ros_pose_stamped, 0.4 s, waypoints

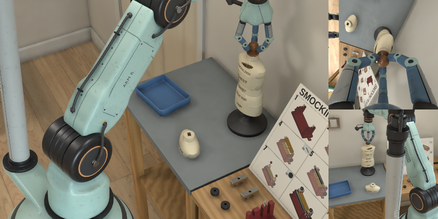R 589 51 308, 1 0 -100, 94 -34 0, 24, tips 0 -20 147, 17 10 147, -18 9 146. Base. Camera -376 -808 1206, 44 60 -67, 78 -62 -4
pose: {position: {x: 0.5889, y: 0.0512, z: 0.3077}, orientation: {x: 0.817, y: 0.576, z: 0.003, w: 0.001}}
gripper: {position: 0.0235}
thumb: {thumb_x: 0.0000, thumb_y: -0.0196, thumb_z: 0.1467}
index: {index_x: 0.0169, index_y: 0.0104, index_z: 0.1466}
middle: {middle_x: -0.0175, middle_y: 0.0092, middle_z: 0.1465}
base: {forward: 0.0000, left: 0.0000, turn_left: 0.000}

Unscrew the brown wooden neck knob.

pose: {position: {x: 0.5891, y: 0.0513, z: 0.3091}, orientation: {x: 0.494, y: 0.870, z: 0.002, w: 0.002}}
gripper: {position: 0.0092}
thumb: {thumb_x: 0.0000, thumb_y: -0.0096, thumb_z: 0.1427}
index: {index_x: 0.0069, index_y: 0.0025, index_z: 0.1416}
middle: {middle_x: -0.0069, middle_y: 0.0033, middle_z: 0.1415}
base: {forward: -0.0008, left: 0.0000, turn_left: 0.000}
